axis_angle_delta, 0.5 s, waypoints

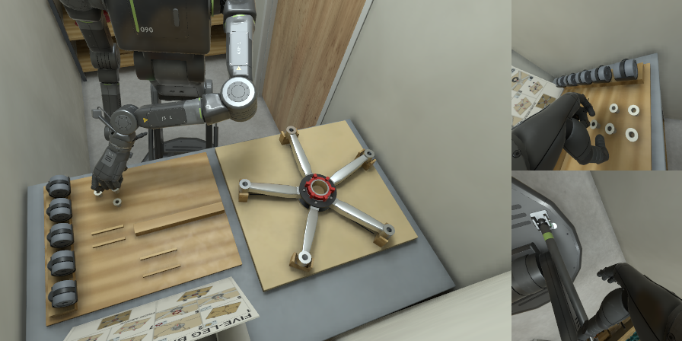R -42 -211 488, -65 53 -54, 3 -69 -72, 96, tips 15 -12 123, 21 106 124, 4 106 125, -12 107 122, -28 104 102. L 435 -141 896, 0 0 -100, -83 56 0, 23, tips 16 -21 107, 17 -73 107, 6 -43 74, -10 -40 66, -21 -39 59. Base. Camera 951 166 1776, -53 12 -84, 6 99 11

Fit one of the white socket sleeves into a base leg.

right thumb: 0.0 0.0 0.0; index: 0.0 0.0 0.0; middle: 0.0 0.0 0.0; ring: 0.0 0.0 0.0; little: 0.0 0.0 0.0
left position: 0.0 -0.3 -6.1; thumb: 0.0 0.0 -0.1; index: 0.0 0.0 0.0; middle: 0.0 0.0 0.0; ring: 0.0 0.0 0.0; little: 0.0 0.0 0.0
base: 0.0 0.0 0.0
